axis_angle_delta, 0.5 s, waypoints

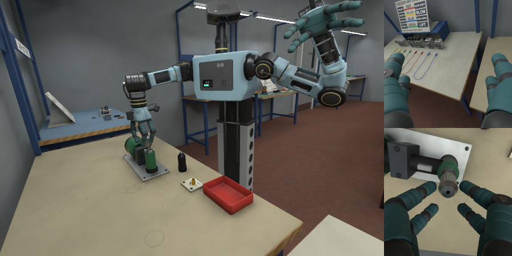R 524 -87 159, -1 0 -100, 9 100 0, 29, tips 18 -23 131, 19 23 131, -19 22 131, -19 -22 131. L 375 455 482, 92 22 -34, 11 -95 -30, 112, tips 19 66 131, 19 -66 131, -19 -66 131, -19 66 131. Base. Camera 948 521 399, -74 -62 -27, -63 78 -6

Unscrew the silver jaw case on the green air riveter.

right position: -1.5 -1.7 0.0; rotation: 0.00 0.00 -1.00 73.1; thumb: 0.0 0.0 0.0; index: 0.0 0.1 0.0; ring: 0.0 0.0 0.0
left position: 0.0 0.0 0.0; rotation: 0.74 -0.64 0.23 0.1
base: 0.0 0.0 0.0
